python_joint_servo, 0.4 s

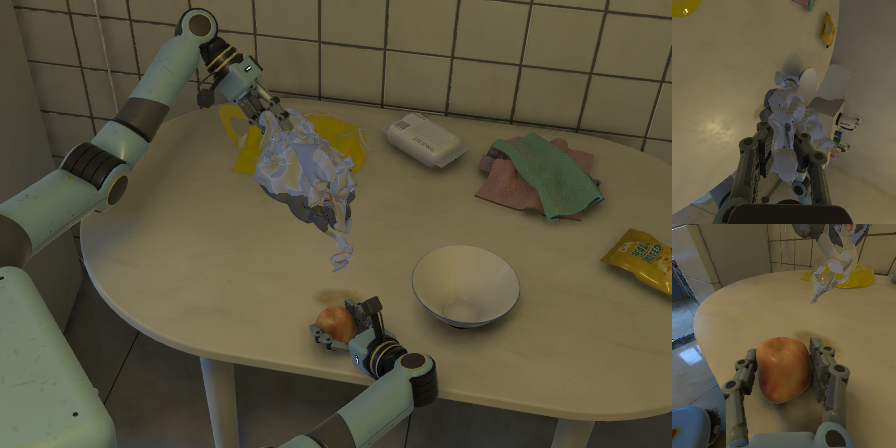R joints 50 -15 41 63 -80 89, 599 137 37, -4 96 -29, 100 4 -1, 64. L joints 72 33 50 67 -105 25, 667 401 258, 35 -68 -64, 30 -57 77, 6. Torso joints 321. Camera 15 -733 1234, 41 61 -68, 83 -55 1
right.servo_j([0.879, -0.266, 0.707, 1.098, -1.394, 1.554])
right.gripper.move(0.064)
left.servo_j([1.256, 0.584, 0.866, 1.174, -1.840, 0.429])
left.gripper.move(0.006)
torso.move(0.321)

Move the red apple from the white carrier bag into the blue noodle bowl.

right.servo_j([0.837, -0.272, 0.864, 1.051, -1.421, 1.671])
right.gripper.move(0.054)
left.servo_j([1.217, 0.614, 0.933, 1.207, -1.853, 0.320])
left.gripper.move(0.004)
